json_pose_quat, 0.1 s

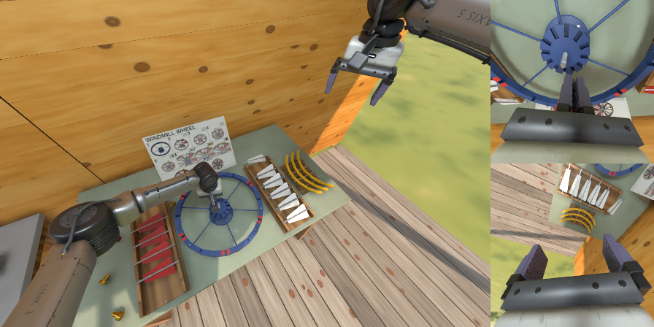R 616 -287 606, 0 -1 -100, 55 83 -1, 94. L 594 118 147, 3 0 -100, -9 100 -1, 6. Base. Head -3 52. Camera 236 -4 821, 62 -4 -78, -6 -100 0
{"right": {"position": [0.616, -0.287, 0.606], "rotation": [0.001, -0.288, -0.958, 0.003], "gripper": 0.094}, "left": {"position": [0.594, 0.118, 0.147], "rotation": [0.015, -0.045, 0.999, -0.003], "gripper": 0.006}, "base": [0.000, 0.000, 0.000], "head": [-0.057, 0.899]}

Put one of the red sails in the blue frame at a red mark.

{"right": {"position": [0.616, -0.287, 0.605]}, "left": {"position": [0.614, 0.104, 0.120], "rotation": [0.025, -0.080, 0.996, -0.001], "gripper": 0.000}}
